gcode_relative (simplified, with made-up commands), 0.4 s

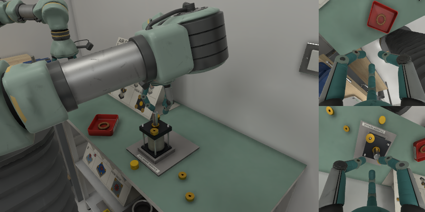R 531 -108 188, 0 0 -100, 24 97 0, 35, tips 0 -25 147, 22 14 147, -22 13 147. L 411 259 219, -1 0 -100, 0 -100 0, 34, tips 0 25 146, 21 -13 147, -22 -13 147. Base. Camera 81 -571 566, 60 63 -50, 71 -70 -3

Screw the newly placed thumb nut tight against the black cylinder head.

T1 G91 G1 X-16.0 Y-47.7 Z-7.5 A0.1 B0.4 C10.1 S35.2
